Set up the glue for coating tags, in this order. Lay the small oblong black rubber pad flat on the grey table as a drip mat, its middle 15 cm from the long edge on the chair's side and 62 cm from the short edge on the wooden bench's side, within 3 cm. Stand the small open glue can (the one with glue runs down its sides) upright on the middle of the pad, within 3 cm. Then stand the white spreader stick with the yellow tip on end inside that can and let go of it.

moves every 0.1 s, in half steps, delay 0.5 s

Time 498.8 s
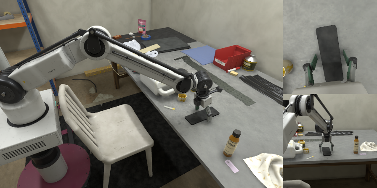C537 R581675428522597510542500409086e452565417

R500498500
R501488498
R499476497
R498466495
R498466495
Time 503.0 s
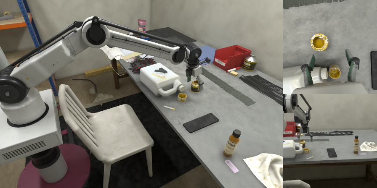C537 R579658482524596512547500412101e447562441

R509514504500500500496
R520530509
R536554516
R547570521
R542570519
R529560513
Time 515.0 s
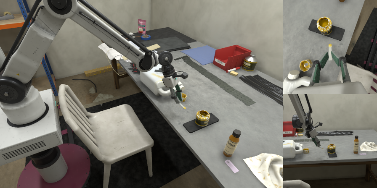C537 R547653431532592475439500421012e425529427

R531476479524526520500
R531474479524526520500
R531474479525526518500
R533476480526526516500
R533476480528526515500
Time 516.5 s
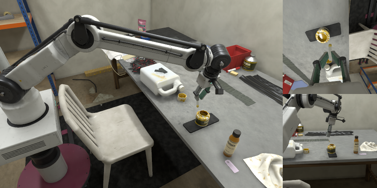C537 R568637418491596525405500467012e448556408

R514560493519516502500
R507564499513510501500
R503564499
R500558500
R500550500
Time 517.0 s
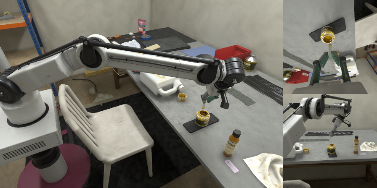C537 R575641414493588546401500485012e454571400

R500534500
hold
hold
hold
hold
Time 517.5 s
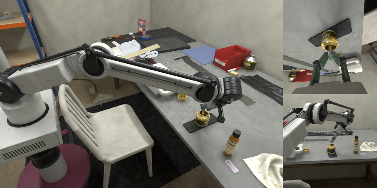C537 R576654414495585552401500489012e455576398

R500500500499500502510
R498500499499500502507
hold
hold
R500490500
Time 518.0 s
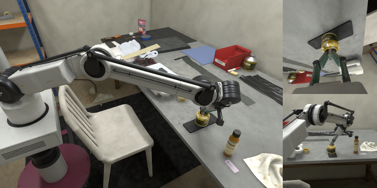C537 R576656414495586551401500489012e456577398

R500476500498500499500
R493452497495500498500
R484426491488500497500
R471410482479500497540
R460404477469500497540
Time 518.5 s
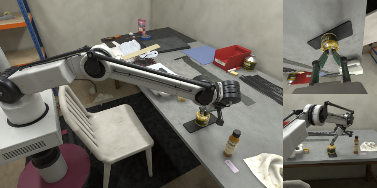C537 R576656413494586551401499489019e456578398

R452414474462500496540
R449426473460500495540
R454444475465500495540
R463460479471500496540
R475476487481500498534
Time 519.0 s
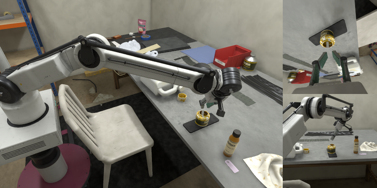C537 R572642411496591542401500490026e450562400

hold
R496496498
hold
hold
hold
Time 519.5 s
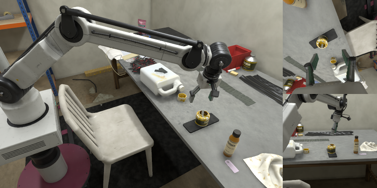C537 R563630406499598520401501490095e440544405

hold
hold
hold
hold
hold
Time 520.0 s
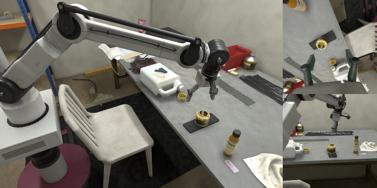C537 R563629406498598518401500490101e439543405

hold
hold
hold
hold
hold
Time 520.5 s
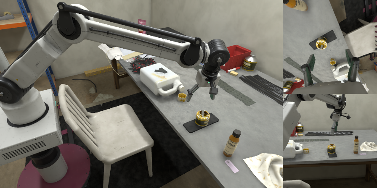C537 R563629406498598518401500490101e439543405

done
